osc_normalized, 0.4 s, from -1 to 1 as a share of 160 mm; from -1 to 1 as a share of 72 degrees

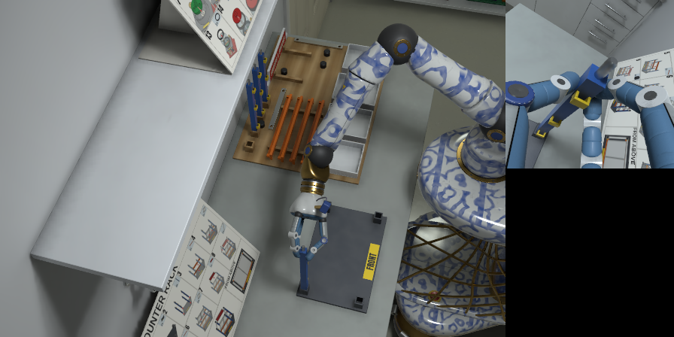R 471 419 236, -5 92 -40, 100 5 0, 9, tips 0 -19 147, 7 7 144, -7 7 143. Base. Camera 287 1074 1684, 21 -50 -84, -96 -28 -8

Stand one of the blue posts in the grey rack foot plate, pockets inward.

[-0.003, -0.004, -0.063, 0.000, 0.000, 0.000, 1.00, 0.000, 0.000, 0.000, 0.000, 0.000, 0.000, 0.000, 0.000, 0.000, 0.000, 0.000, 0.000]
